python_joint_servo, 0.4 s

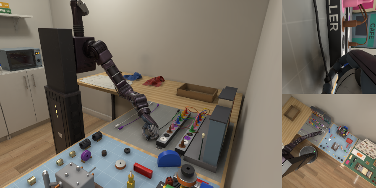R joints 23 23 114 94 -23 -49 -66, -47 -654 9, -65 -18 -73, 27 -96 0, 1, tips 15 29 90, 16 50 91, 6 36 55, -8 34 49, -18 34 44. Torso joints 663. Base. Camera -612 -1045 490, 74 58 -35, 63 -78 3
arm.servo_j([0.396, 0.396, 1.996, 1.642, -0.400, -0.861, -1.159])
arm.gripper.move(0.001)
arm.move_thumb(0.015, 0.029, 0.090)
arm.move_index(0.016, 0.050, 0.091)
arm.move_middle(0.006, 0.036, 0.055)
arm.move_ring(-0.008, 0.034, 0.049)
arm.move_little(-0.018, 0.034, 0.044)
torso.move(0.663)
base.move(0.000, 0.000, 0.000)

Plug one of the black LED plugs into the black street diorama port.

arm.servo_j([0.417, 0.409, 1.993, 1.672, -0.407, -0.889, -1.185])
arm.gripper.move(0.000)
arm.move_thumb(0.015, 0.032, 0.089)
arm.move_index(0.016, 0.046, 0.090)
arm.move_middle(0.006, 0.037, 0.053)
arm.move_ring(-0.009, 0.036, 0.047)
arm.move_little(-0.018, 0.035, 0.043)
torso.move(0.662)
